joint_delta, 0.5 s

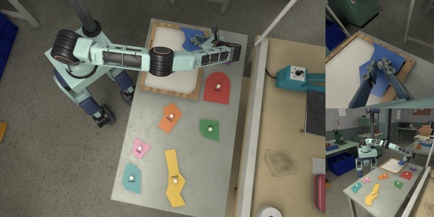R joints -37 84 48 46 -7 86 61, 215 547 57, -75 1 -66, 1 100 0, 17. Torso joints 375. Camera 570 21 1164, -15 13 -98, 63 78 1

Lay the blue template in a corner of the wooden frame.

R491514494473496514491483
